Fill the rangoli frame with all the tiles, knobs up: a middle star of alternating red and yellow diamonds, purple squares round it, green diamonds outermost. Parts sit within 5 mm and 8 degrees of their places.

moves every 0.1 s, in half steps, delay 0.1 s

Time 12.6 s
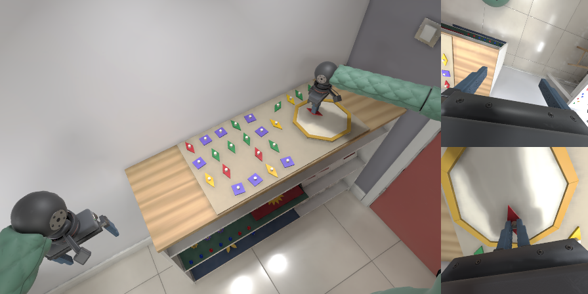C555 R589740463500600501431501428011e684669380 L405672300500600500416500445110e381633176

R499512497
R501508498
R501504498
R501502498
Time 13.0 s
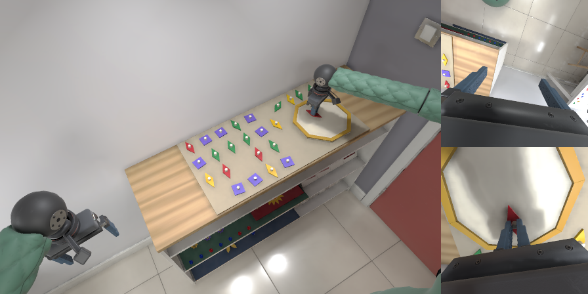C555 R589743463500600501431501428011e684670380 L405672300500600500416500445110e381633176

hold
R501500498
hold
hold
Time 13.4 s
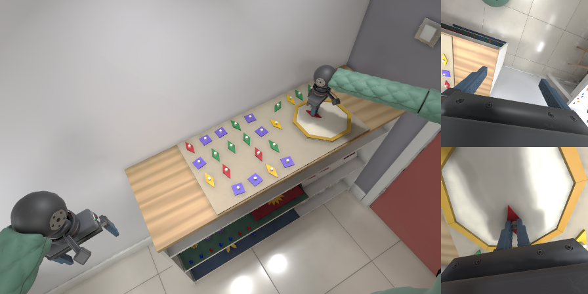C555 R589743463500600501431501428011e684671380 L405672300500600500417500445110e381633176

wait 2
R500498496500500500512
hold
R501498498
hold
R501488498
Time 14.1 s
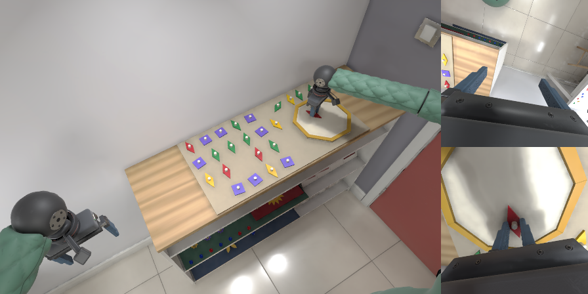C555 R589744463500600501431501428023e684671380 L405672300500600500417500445110e381633176

R501474498
R497464501
R492462507
R479468525
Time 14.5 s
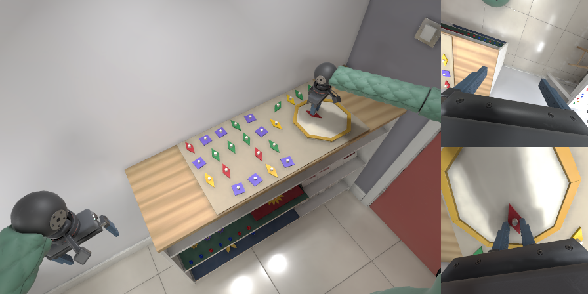C555 R589740464500600501431501428023e684670380 L405672300500600500416500445110e381633176

R459480551500504500500
R441494573500506500500
R432506587500506500500e374524551
R435516581500506500500e375518545
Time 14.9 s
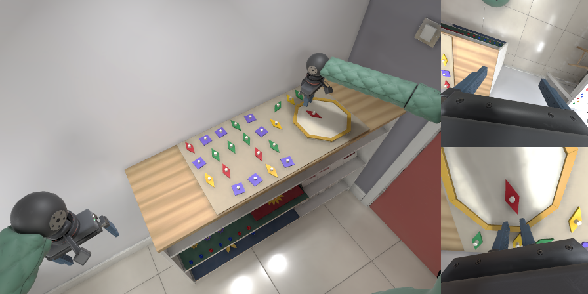C555 R580736475500600500429500429023e671672386 L405672299500600500417500445110e381633176

R443518570e380516538
R463516546502504501500e410514524
R483512521e444508514
R496506507e465506507
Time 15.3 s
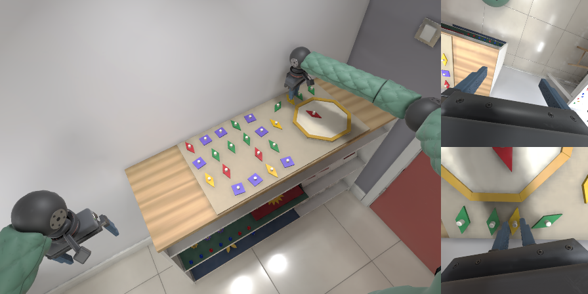C555 R568740490500600499427499432023e651675393 L405672300500600500416500445110e381633176

hold
hold
hold
hold
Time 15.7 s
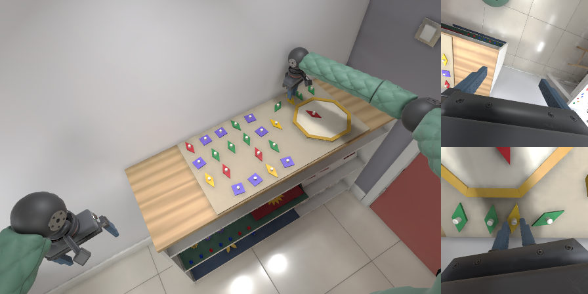C555 R567741491499600500427499432023e649675393 L405672299500600500417500445110e381633176

R501498498
hold
R503498499
R503498499
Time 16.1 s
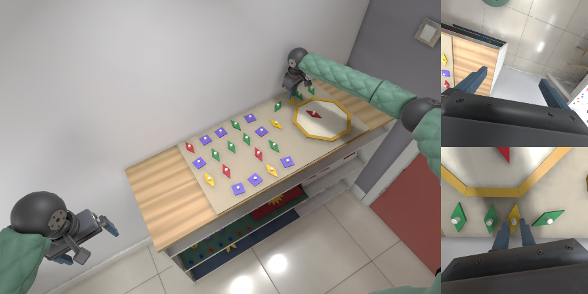C555 R567742491499600500427499432023e649675393 L405672300500600500417500445110e381633176

hold
hold
R501506498501500498500
R500514500
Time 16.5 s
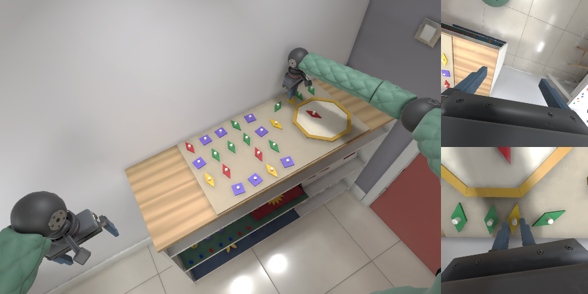C555 R567742491500600500427500432023e648676393 L405672299500600500416500445110e381633176

R500516500
R503512499
R504506497
R504502497
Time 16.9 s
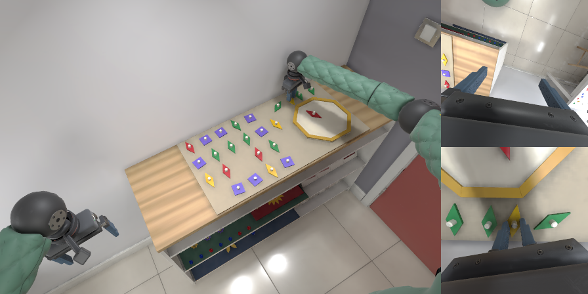C555 R567746491500600500427500432023e648677393 L405672300500600500416500445110e381633176

R501498498
hold
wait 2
R501496498500500500477
hold
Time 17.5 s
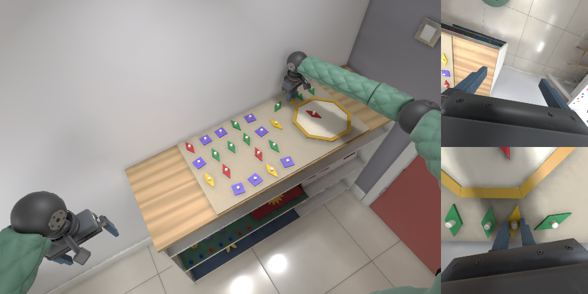C555 R567746491500600500427500432023e647677393 L405672299500600500417500445110e381633176

hold
hold
hold
hold
R503488499
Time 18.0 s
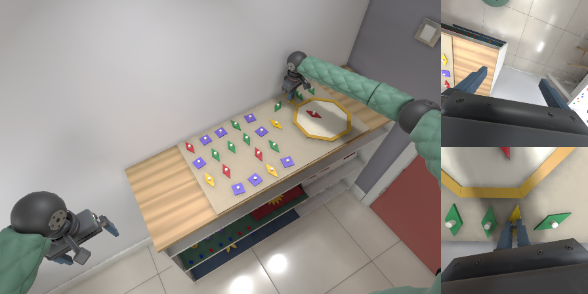C555 R567746491500600500427500432011e647677393 L405672299500600500416500445110e381633176

R503468499
R505454494
R513452488500502500500
R531460473500508500500
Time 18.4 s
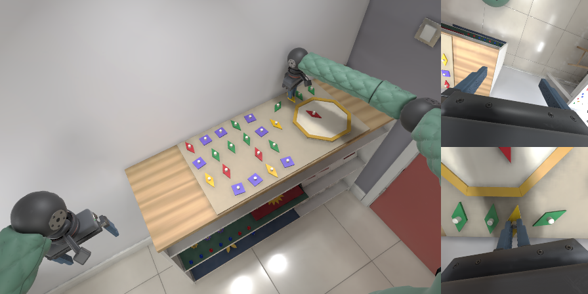C555 R567741491500600500427500432011e649675393 L405672300500600500416500445110e381633176

R556474452500516500500
R581488433499520502500e589492469
R592498423499522502500e600488461
R594504424499524502500e595486458
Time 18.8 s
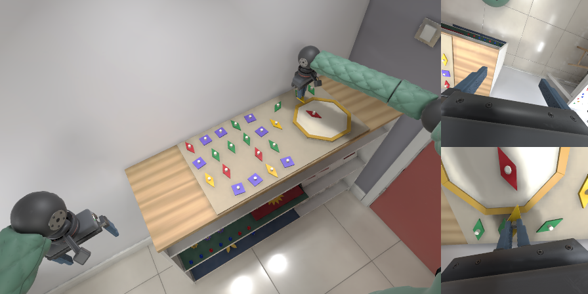C555 R578735482500600501420501440011e666673389 L405672299500600500416500445110e381633176

R578508434497520501500
R553508453497514501500
R526508475497508501500
R509504491
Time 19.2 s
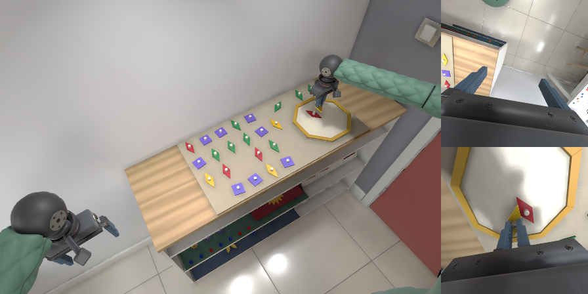C555 R596737468500600500412500453011e686668379 L405672299500600500417500445110e381633176

R502502496
R501500498
hold
hold
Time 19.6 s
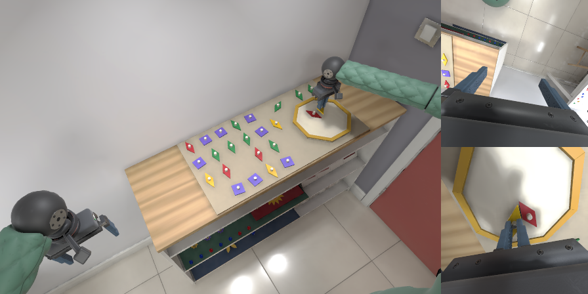C555 R596738467500600499411500454011e687668379 L405672300500600500416500445110e381633176

hold
hold
R499498497
hold
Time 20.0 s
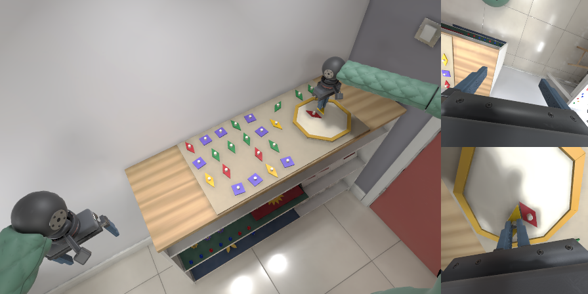C555 R597738467500600500411500453011e687668379 L405672300500600500416500445110e381633176

hold
hold
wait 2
R499494497
hold
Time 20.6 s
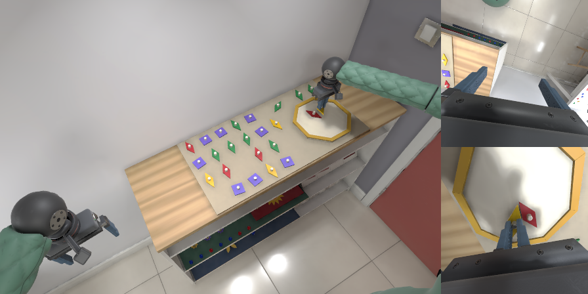C555 R597738467500600500411500453011e687668379 L405672300500600500416500445110e381633176

hold
hold
R499504497
R498512499503500499500
R498516499
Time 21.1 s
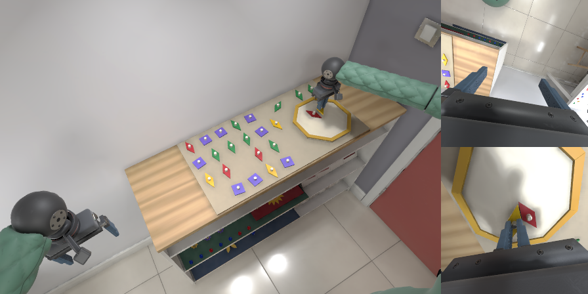C555 R596739467500600500412500453011e687668379 L405672300500600500417500445110e381633176

R501514498
R502512496
R502508496
R499504497
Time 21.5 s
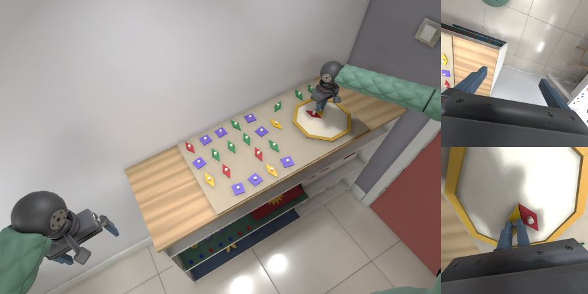C555 R596742467500600501412500453011e686670378 L405672300500600500416500445110e381633176

R499500497
R499500497
R499500497
hold
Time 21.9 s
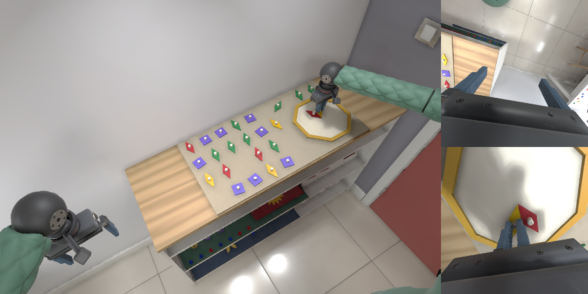C555 R596743467500600501411500453011e686670378 L405672300500600500416500445110e381633176

hold
R499500497500500500512
hold
hold
hold
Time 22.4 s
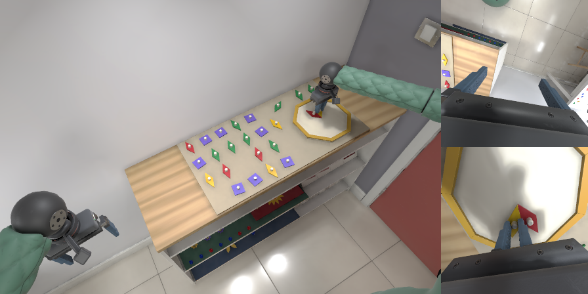C555 R596744467500600500412501453023e685671379 L405672300500600500416500445110e381633176

R502494496
R502480496
R501466498
R495462493
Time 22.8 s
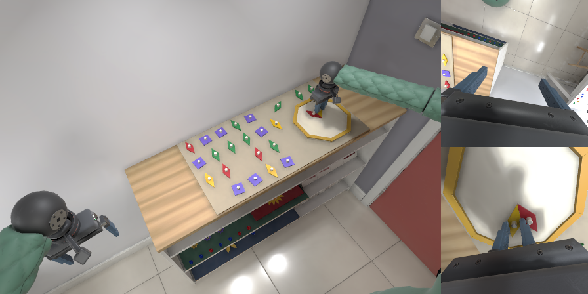C555 R596740467500600501412501453023e686670379 L405672300500600500416500445110e381633176

R481464484
R454472466500498500500
R429480449500496500500
R412488436500496500500e460520518
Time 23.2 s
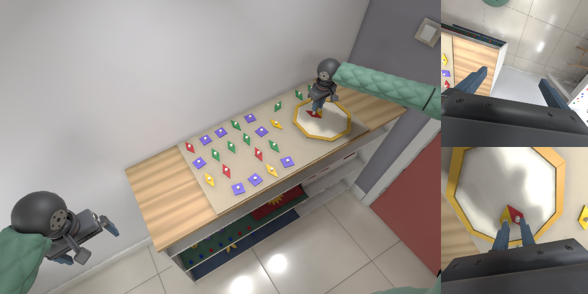C555 R586735460500600501412500452023e684670380 L405672299500600500417500445110e381633176

R403494429500496500500e452524521
R400496427500494500500e445532520
R401496426e441534520
R399496425499496502500e436534520
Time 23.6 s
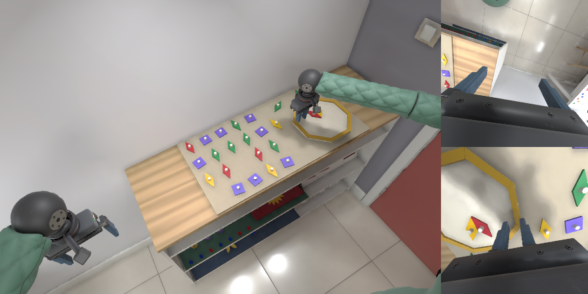C555 R567734447500600501414501449023e678673382 L405672300500600500416500445110e381633176

R399498425499494502500
R402498428
R402502428498496499500
R399508425500494500500
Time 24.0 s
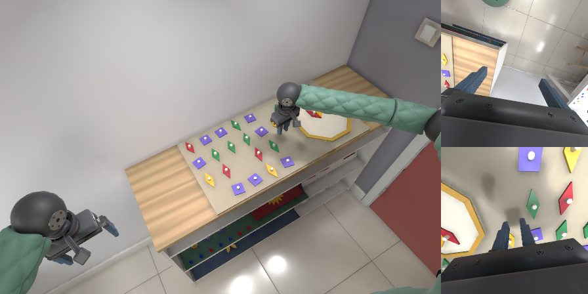C555 R545734430500600501415500447023e666680385 L405672299500600500416500445110e381633176

R404516427499494502500
R419518439499496502500e424532509
R437520451e436526506
R464516473500498500500
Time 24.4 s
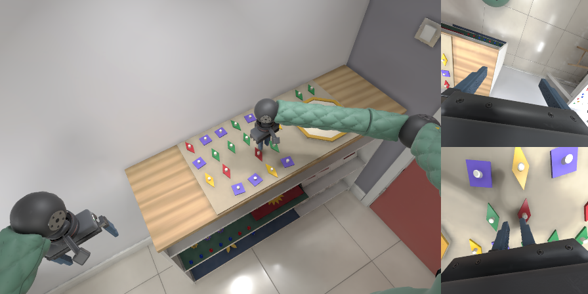C555 R523739415500600500417500444023e647689388 L405672299500600500416500445110e381633176

R487512487
R499504497
R501500498
hold
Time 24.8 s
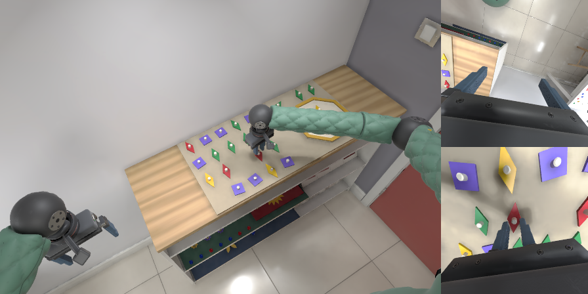C555 R521741413500600500418500443023e645691387 L405672299500600500416500445110e381633176

hold
hold
hold
R506498501
hold
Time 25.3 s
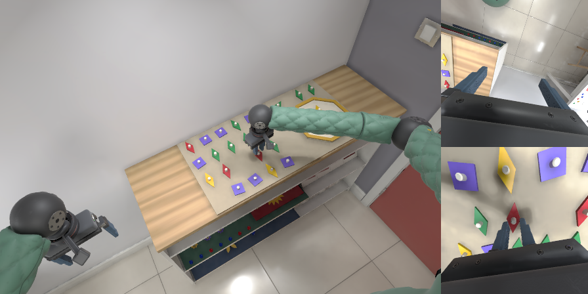C555 R521741413500600500418500443023e645691387 L405672299500600500417500445110e381633176

R504498500
hold
hold
R503508499
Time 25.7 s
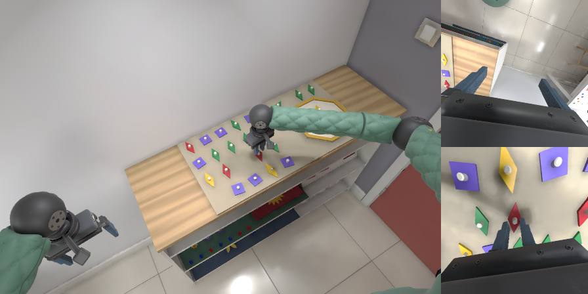C555 R521741413500600500418500443023e645691387 L405672299500600500416500445110e381633176

R502518501
R502518501
R503514499
R503508499
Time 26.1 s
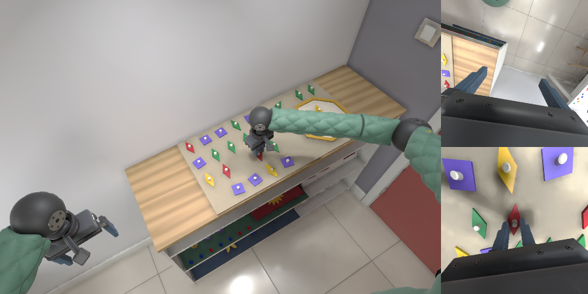C555 R521745413500600500418500443023e645692387 L405672299500600500417500445110e381633176

hold
R503498499
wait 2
R504498500500500500477
hold
R503498499
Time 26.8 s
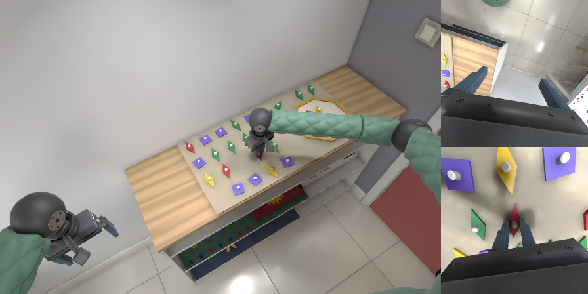C555 R521746413500600500418500443023e645692386 L405672299500600500416500445110e381633176

hold
hold
hold
R503486499
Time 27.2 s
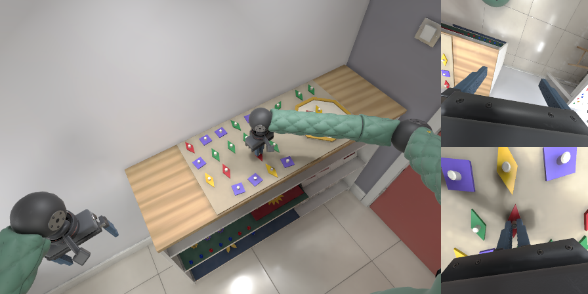C555 R521746413500600500418500443011e645692386 L405672299500600500416500445110e381633176

R503468499
R505454503501502503500
R513454506499504502500
R532460516500510500500
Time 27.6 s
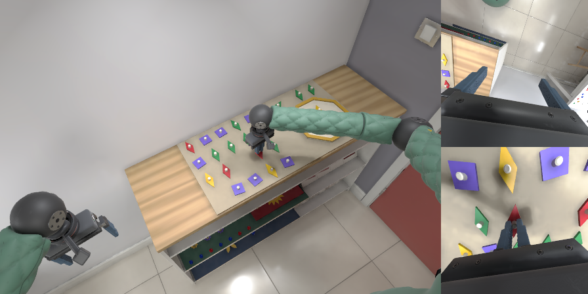C555 R522740414500600500418500443011e646691387 L405672299500600500416500445110e381633176

R557470533500518500500
R580482549500526500500e552476495
R593494556500530500500e558476491
R600498559500534500500e561480486
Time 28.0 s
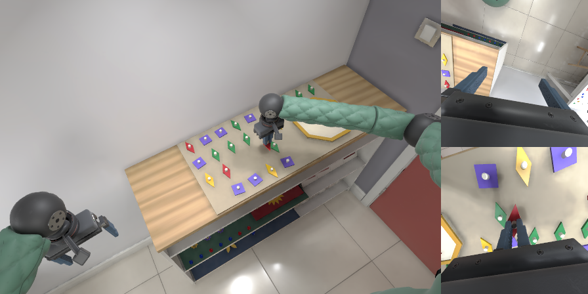C555 R535734422500600500410500457011e659684386 L405672299500600500416500445110e381633176

R600498559500534500500e556482486
R600496559500534500500e555480485
R600498559500534500500e550480485
R597498557500532500500e543480486
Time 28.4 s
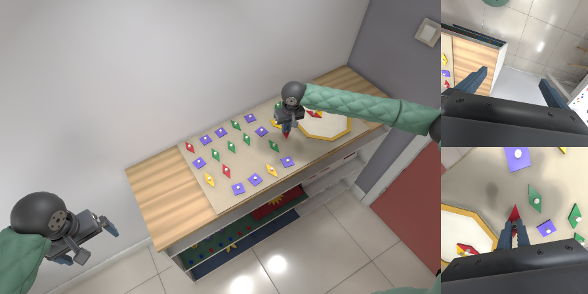C555 R555734434500600500402500479011e671680383 L405672299500600500417500445110e381633176

R598498558500532500500e541480485
R602500560501534498500e536480487
R601498562501534498500
R598500558500534500500
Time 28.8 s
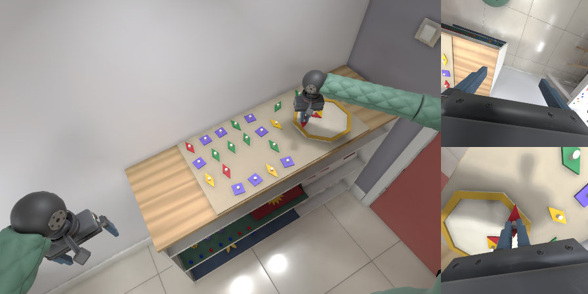C555 R576734448500600500400500504011e683674379 L405672299500600500417500445110e381633176

R598504558502534501500
R591506555503530499500
R574504544500524500500
R551504528500516500500
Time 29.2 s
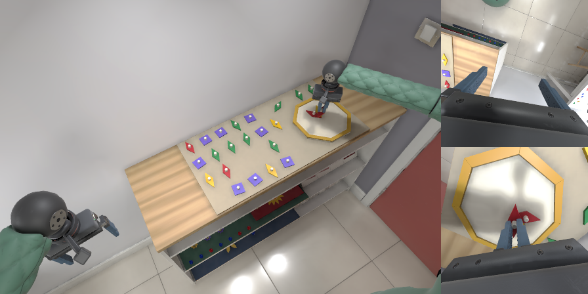C555 R597735461500600500404500529011e691670375 L405672300500600500417500445110e381633176

R527504513501510498500
R507502504
R501500498
hold
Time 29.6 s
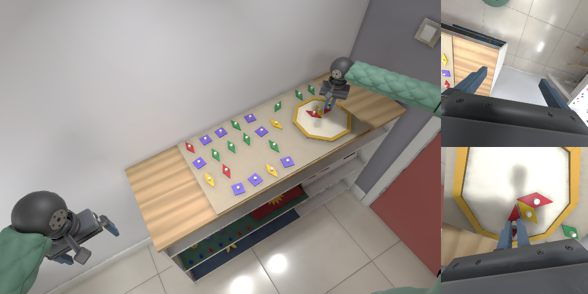C555 R604737466500600500407500537011e692669375 L405672300500600500417500445110e381633176

hold
R499498497
hold
hold
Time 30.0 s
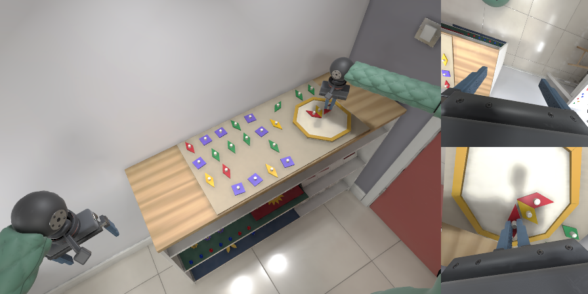C555 R604738465500600500407500537011e692669374 L405672300500600500416500445110e381633176

R501496498
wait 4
R498496495
hold
hold
R499494497
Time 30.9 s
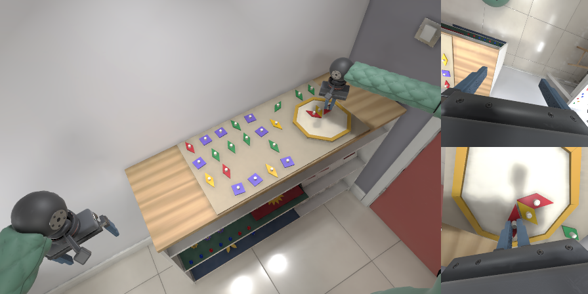C555 R604738465500600500407500537011e692670374 L405672300500600500416500445110e381633176

hold
hold
R499506497
R499514497501502503500
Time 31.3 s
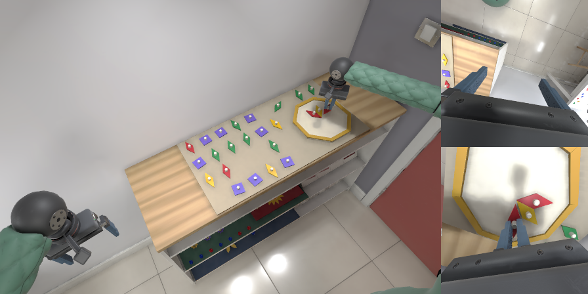C555 R604737465500600500407500537011e692669375 L405672300500600500416500445110e381633176

R499516497
R501514498
R502512496
R502508496
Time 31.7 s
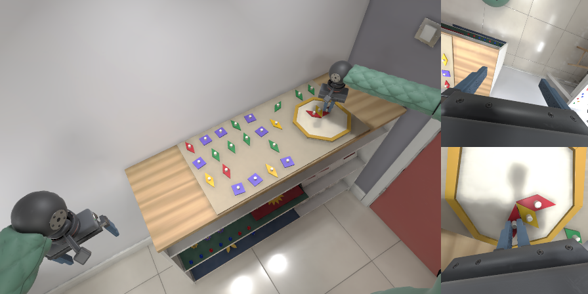C555 R604742465499600500407499538011e692671374 L405672300500600500417500445110e381633176

R499504497
hold
R498500499
hold
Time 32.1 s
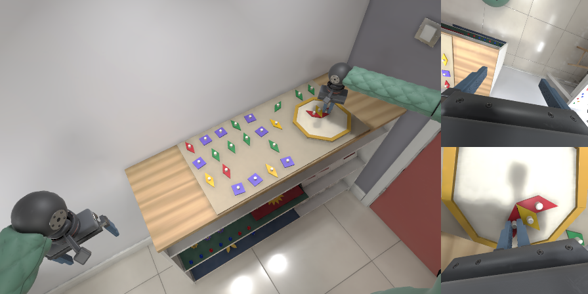C555 R603743465499600500407499538011e691672374 L405672300500600500416500445110e381633176

hold
R499500497500500500512
hold
hold
hold
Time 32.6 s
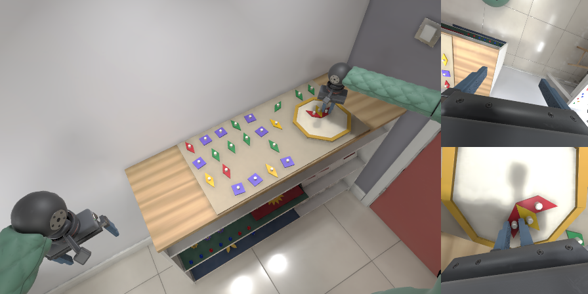C555 R603744465499600500407499538023e691672374 L405672300500600500416500445110e381633176

R501492498
R502480496e491496509
R500468496e493490510
R496462491
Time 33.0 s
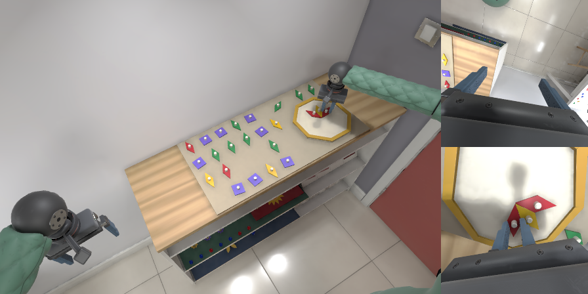C555 R603741465499600500407499538023e691671374 L405672300500600500416500445110e381633176

R484464483
R463472462
R443482440
R427490423
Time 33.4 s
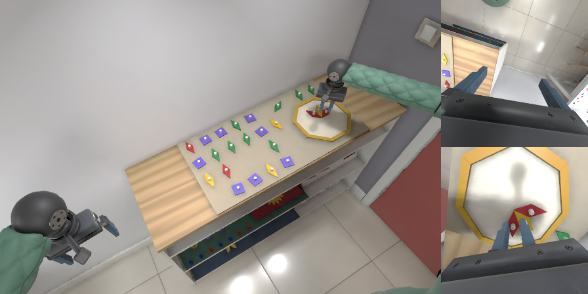C555 R597735459499600500407499538023e692669375 L405672300500600500417500445110e381633176

R419494417
R418496414500498500500
R417496411
R418498414e459530515
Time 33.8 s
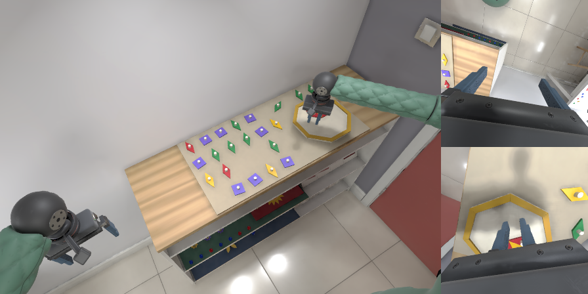C555 R580735441500600501407499537023e689673375 L405672300500600500417500445110e381633176

R418498414
R417496411
R417496411
R418498414
